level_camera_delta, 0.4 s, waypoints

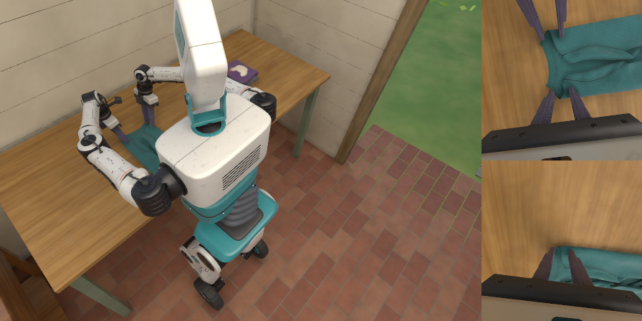R -429 1025 1015, -9 98 -16, 72 -5 -69, 36. L -530 1026 905, 16 98 9, 72 -5 -69, 36. Base. Camera 1053, 2 79 61, 100 -2 0

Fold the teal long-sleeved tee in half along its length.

R499507500498500497500 L500507500497500498500 B500500500
